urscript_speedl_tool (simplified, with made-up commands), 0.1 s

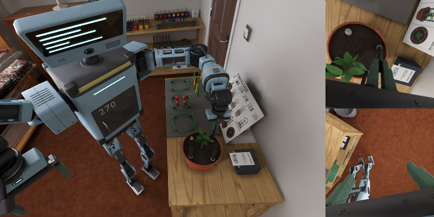R -342 430 147, 0 100 0, -70 0 -72, 110. L 215 727 547, 0 100 1, 99 0 10, 7. Base. Camera 973, -6 72 69, 100 9 0

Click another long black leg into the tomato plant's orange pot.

right: speedl(in_tool([0.000, 0.000, 0.000, 0.00, 0.00, 0.00]), a=5)
right: rq_move(0)
left: speedl(in_tool([0.000, 0.000, 0.018, 0.00, 0.00, 0.00]), a=5)
left: rq_move(255)
set_base([0.000, 0.000, 0.00])
